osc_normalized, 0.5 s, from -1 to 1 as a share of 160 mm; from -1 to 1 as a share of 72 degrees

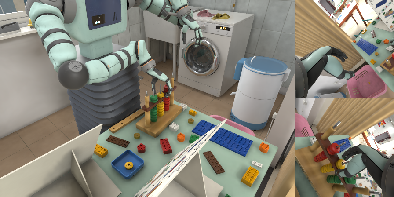R 398 -2 868, 5 -9 -99, 95 31 1, 42, tips 12 12 105, 20 66 105, 6 67 105. L 414 189 1037, 0 0 -100, -100 0 0, 44, tips 13 -11 104, 20 -67 105, 6 -68 105. Base. Camera 832 -581 1320, -55 63 -55, 76 65 -3

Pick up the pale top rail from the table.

[0.001, -0.022, 0.448, 0.001, 0.000, -0.003, -0.06, 0.000, 0.000, 0.000, 0.000, 0.000, 0.000, 0.000, 0.000, 0.000, 0.000, 0.000, 0.000, 0.000, 0.000, 0.000, -0.09, 0.000, 0.000, 0.000, 0.000, 0.000, 0.000, 0.000, 0.000, 0.000, 0.000, 0.000, 0.000]
